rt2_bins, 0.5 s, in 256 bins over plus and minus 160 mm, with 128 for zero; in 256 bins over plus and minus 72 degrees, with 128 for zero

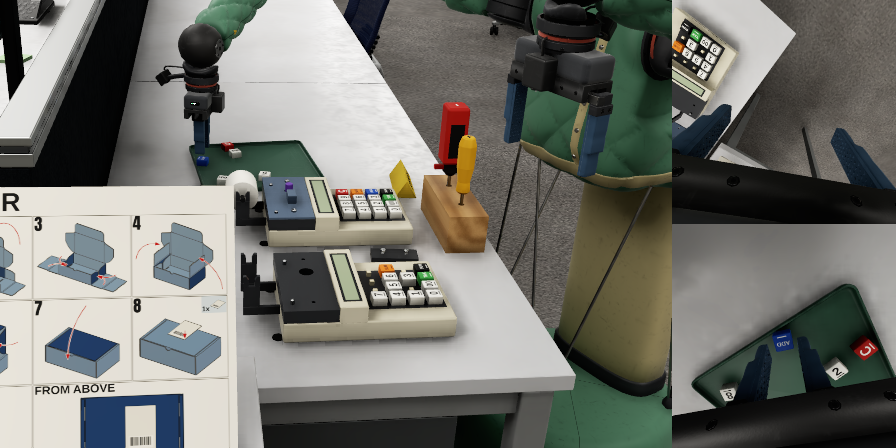R 724 -457 47, 0 0 -100, -62 -78 0, 30. L 716 465 354, 0 0 -100, 0 100 0, 110. Base. Camera 1479 1145 711, -51 -74 -43, -84 55 5

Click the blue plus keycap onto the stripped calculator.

0 128 129 125 128 128 128 186 128 128 128 128 128 128 0 128 128 128
